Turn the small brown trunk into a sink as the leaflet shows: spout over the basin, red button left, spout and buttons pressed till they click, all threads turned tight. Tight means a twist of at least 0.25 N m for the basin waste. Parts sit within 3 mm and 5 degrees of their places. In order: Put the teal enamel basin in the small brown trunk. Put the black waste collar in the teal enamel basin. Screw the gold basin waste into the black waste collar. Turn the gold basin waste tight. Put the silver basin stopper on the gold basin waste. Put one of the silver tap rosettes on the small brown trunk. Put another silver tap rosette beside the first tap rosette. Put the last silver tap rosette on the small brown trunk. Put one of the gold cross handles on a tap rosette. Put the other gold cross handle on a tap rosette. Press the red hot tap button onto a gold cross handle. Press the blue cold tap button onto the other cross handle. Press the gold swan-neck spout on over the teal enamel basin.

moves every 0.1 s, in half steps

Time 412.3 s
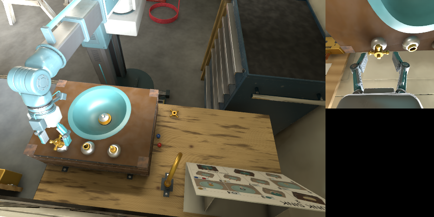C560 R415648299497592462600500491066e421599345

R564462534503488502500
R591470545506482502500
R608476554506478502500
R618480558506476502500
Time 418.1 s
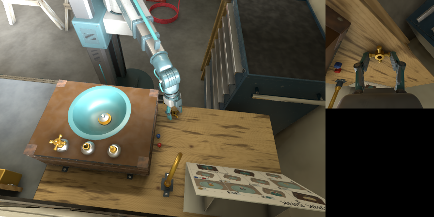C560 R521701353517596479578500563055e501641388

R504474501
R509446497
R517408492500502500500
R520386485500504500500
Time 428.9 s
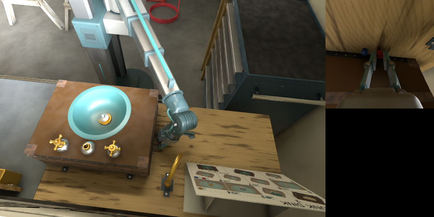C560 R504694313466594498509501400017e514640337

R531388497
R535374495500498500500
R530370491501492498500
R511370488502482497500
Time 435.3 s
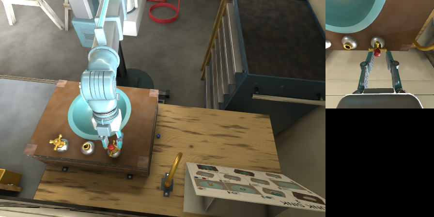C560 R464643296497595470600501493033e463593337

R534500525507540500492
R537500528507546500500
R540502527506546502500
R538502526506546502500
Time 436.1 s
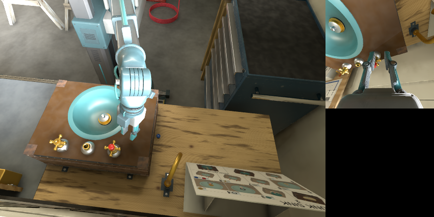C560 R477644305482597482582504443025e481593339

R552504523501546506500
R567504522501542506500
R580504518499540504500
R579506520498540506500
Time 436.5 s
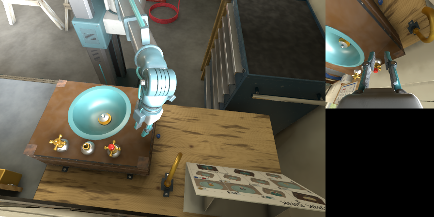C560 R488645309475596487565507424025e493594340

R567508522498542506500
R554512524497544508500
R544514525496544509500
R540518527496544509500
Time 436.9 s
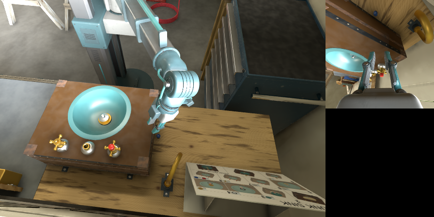C560 R497647313468594493543508410025e506596340

R540524527495544511500
R539534529495546511500
R537546528492546512500
R534560528492544512500
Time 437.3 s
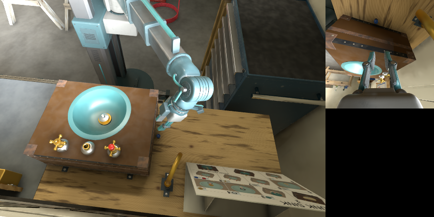C560 R504653318461592499517506402025e515602341

R527576528492542512500
R514594526492536512500
R500604522493532510500
R492592516496522507500
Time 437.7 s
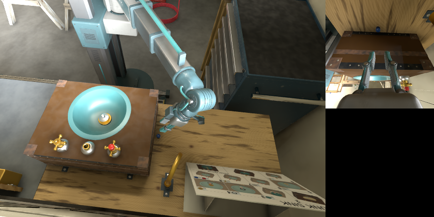C560 R506669322455589504495502400025e521616342

R490568510498514503500
R494540505499506502500
R498518503
R499508502
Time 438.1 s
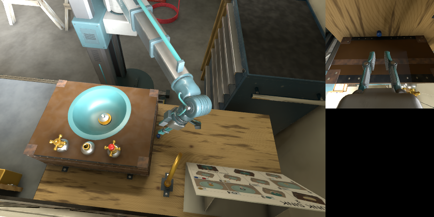C560 R505676323454588505491501400025e521625343

hold
hold
hold
R494514501
R492530502500502500500
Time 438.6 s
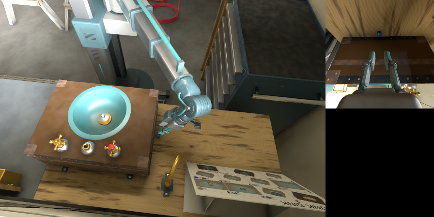C560 R505676323454589505491501400025e521625343

R486548503
R486554503499502502500
R489548502
R492536502
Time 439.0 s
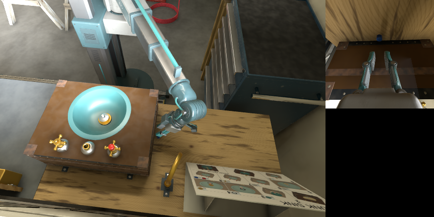C560 R503685324453588505490501401025e519633343

R497522501
R497512501
R500508500
hold
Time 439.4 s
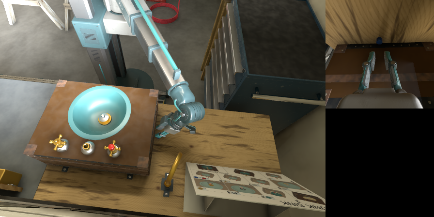C560 R502688324453588505490500401025e518635343

hold
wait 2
R500500500500502500500
hold
hold
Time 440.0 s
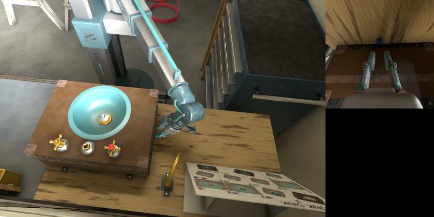C560 R502688324453588505489500401025e519635343

hold
R502516501
R502534501
R502548501
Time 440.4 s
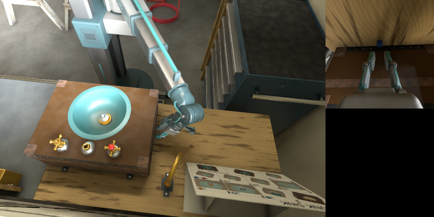C560 R502691324453588506489500401025e519637343

R500552500
R500542500
R500532500
R500518500
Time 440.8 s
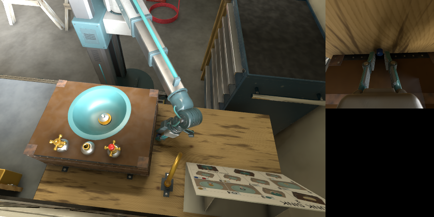C560 R502698324453588506489500401025e519644343

R500510500
R500506500
hold
R500502500500500500475
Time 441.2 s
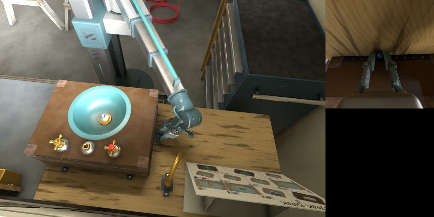C560 R502699324453588506489500401025e519645343

hold
hold
hold
hold
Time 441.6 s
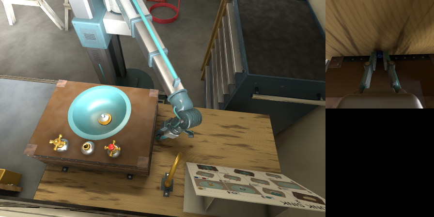C560 R502699324453588506489500401018e519645343

hold
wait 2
R504476501
R507448500
R518414498
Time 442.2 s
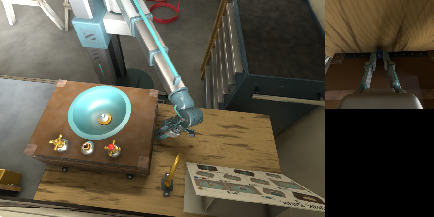C560 R503694324453588506489500401018e519643343

R529392496
R538380494
R538374494
R525372495500498500500
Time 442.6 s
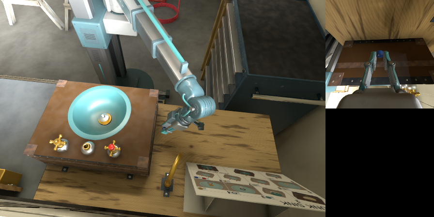C560 R509674323453588505489500401018e524626342

R509370494501494498500
R480374491502484497500
R452384485503476492500
R429404480504466491500
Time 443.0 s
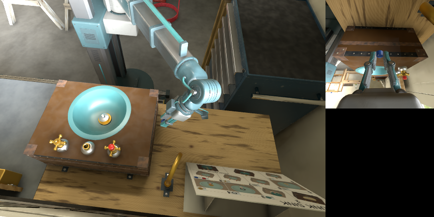C560 R505653321456590502499502400018e522606342

R414424478502460489500
R406448475501456491500
R403462475501456491500
R403476475502454494500
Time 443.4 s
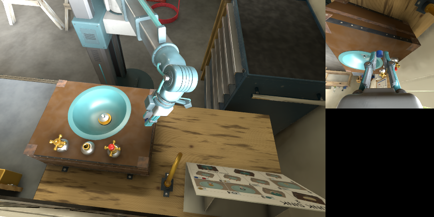C560 R489644317462592493524502403018e505596344

R400484476502454494500
R393490476499454494500
R383494476498454496500
R375494478498454496500
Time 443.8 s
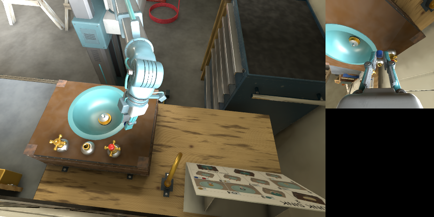C560 R471642313468593483550501413018e486593346

R372494478497454498500
R372494478497454498500
R375494478496454499500
R382494478494454501500
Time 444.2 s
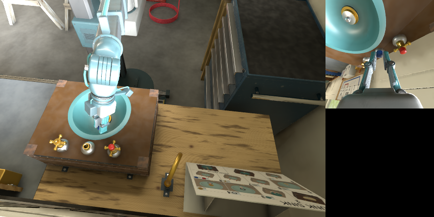C560 R449641309476593474571499430018e464592348

R392494477493454503500
R399494477492454504500
R403496475492454504500
R406496475491454506500
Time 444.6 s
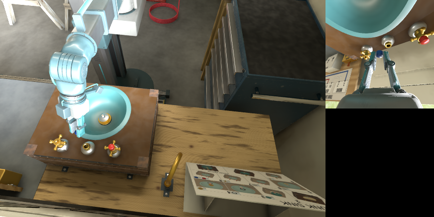C560 R432640304483592464588498452018e445592349

R406496475491454506500
R414496478491458506500
R424498480493464507500
R447504486494476505500
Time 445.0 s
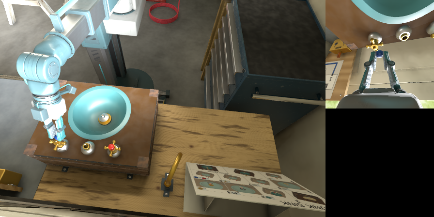C560 R418640300489589456597499474018e429593349

R467508492495486504500
R485508497
R493506500499496502500
hold
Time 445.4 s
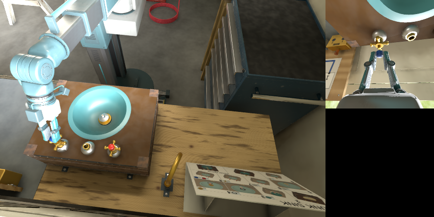C560 R415641300490588454598500479018e425595350

hold
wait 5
R499510497504500498500
R499520497508500498500
R499528497
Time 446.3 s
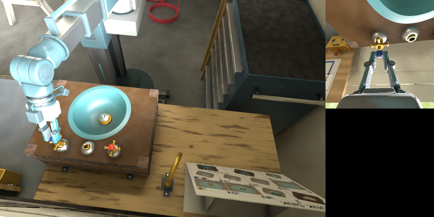C560 R414642299490589456598500479018e424595349

R498528499
R499526502
R500524500
hold
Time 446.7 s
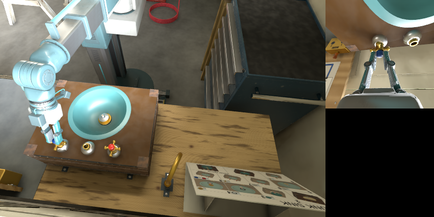C560 R414646300490590457598501479018e424598348

R499516497
hold
hold
R499504497
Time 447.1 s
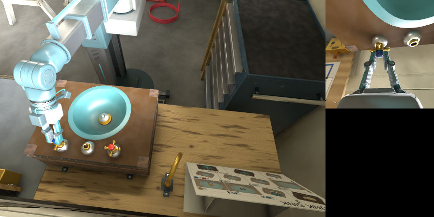C560 R414646300490590457598501479018e424599348

R499496497
R499494497
hold
hold
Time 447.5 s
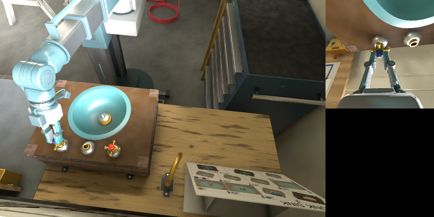C560 R414646300491590458598501479018e424598348

R499498497
R499500497498500499515
hold
hold
hold
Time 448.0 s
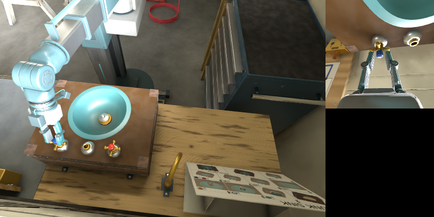C560 R414646299491590458598500479033e424598348

hold
hold
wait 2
R507480500
R518462498499502502511
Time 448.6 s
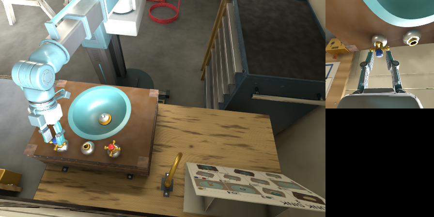C560 R415644299491590457598500479033e424598348

R549452495499504502500
R582456490499506502500
R611468486499508502500
R625478483499508502500
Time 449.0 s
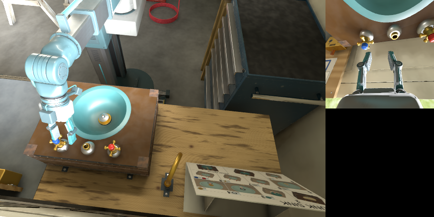C560 R429637298488590457597501476044e435591347

R634488485497510501500
R637494484497510501500
R637498484497510501500
R637500484497510501500
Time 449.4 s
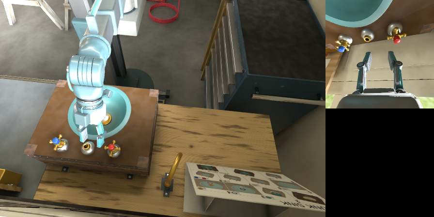C560 R452636295485589457595501470044e456590344

R637504484497508501500
R637504484497508501500
R637506484497508501500
R637506484496510499500
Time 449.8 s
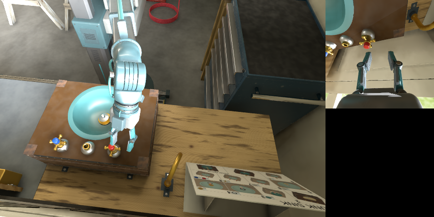C560 R475637293482588456594501465044e478591342

R637510484496510499500
R637512484496510499500
R634518485497508501500
R632524483497508501500
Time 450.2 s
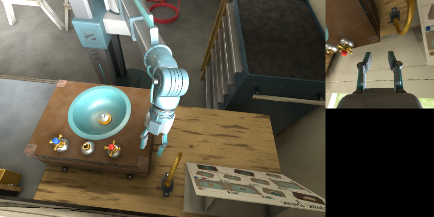C560 R498639290480587455591501459044e500593339

R625536486497508501500
R616546487497508501500
R586548491497506501500
R552544494
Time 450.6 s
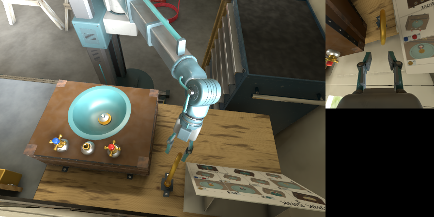C560 R517646288477586455589501455044e519599337

R523532499
R510518500
hold
hold
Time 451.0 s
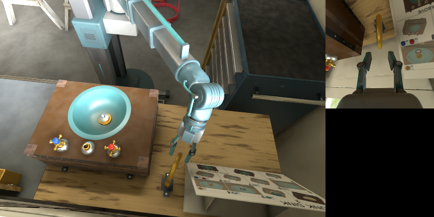C560 R519650288477586455589500455044e522603336

hold
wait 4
R496522492
R492546487
R489564480
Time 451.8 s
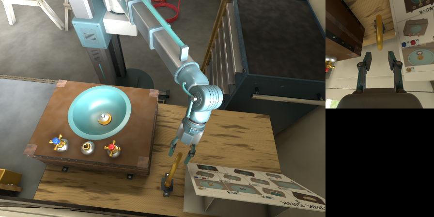C560 R518653287477586455589500455044e521606335

R490566479
R492556483
R493542488
R496526492
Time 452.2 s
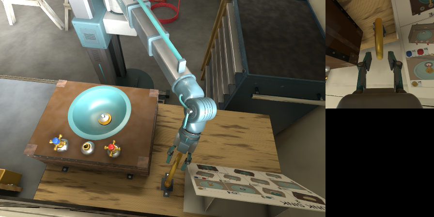C560 R517663284477586455589500455044e520614333

R498514496
R499506497
hold
R500500500500500500460
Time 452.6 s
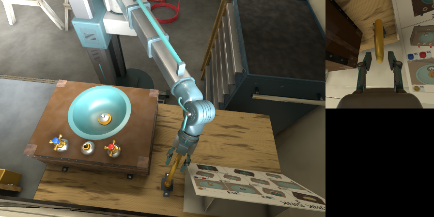C560 R516665283477586455589500455044e520616332

R500500500500500500460
R500500500500500500460
R500500500500500500462
hold
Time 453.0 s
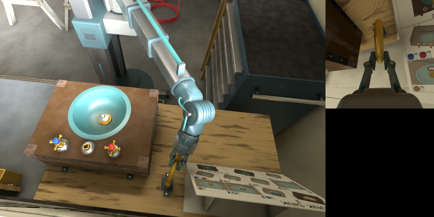C560 R516665283477586455589500455017e520616332

hold
hold
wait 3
R500476500
R499450502
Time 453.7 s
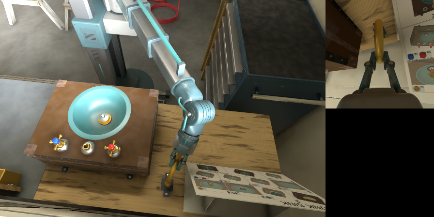C560 R516664283477586455589500455017e520616332

R496412502
R492388504
R485372504500498500500
R476366508500496500500
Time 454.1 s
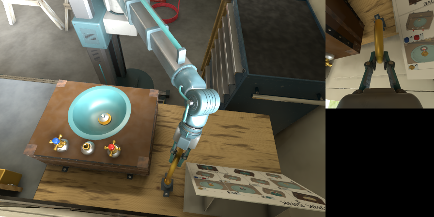C560 R515647284477586455590500455017e519601332

R461368512500494500500
R448374516500494500500
R432384522502492501500
R419392527503490499500
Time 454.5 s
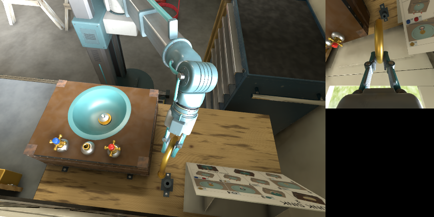C560 R507626286479587454591500459017e511582335

R401408532503486499500
R392422535503486499500
R382440538502484501500
R376454539503484499500
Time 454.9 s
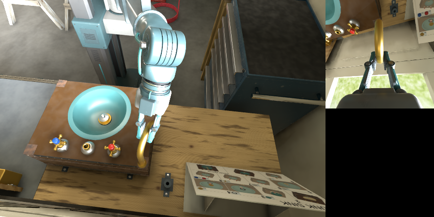C560 R490611292483587454594500467017e493569340

R373464542503482499500
R370470542503482499500
R369476544500482500500
R369480544500484500500
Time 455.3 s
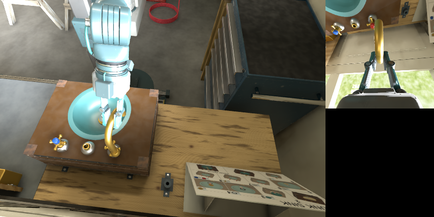C560 R468606299489588454597500477017e471564348

R369492544500484500500
R373500542503484499500
R390520537503486499500
R415536529502488501500
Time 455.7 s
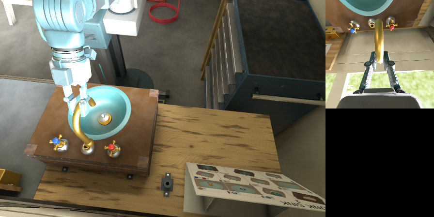C560 R446606306494589454599500487017e449564355

R449544518
R474542509
R491530503
R496518502500500500500
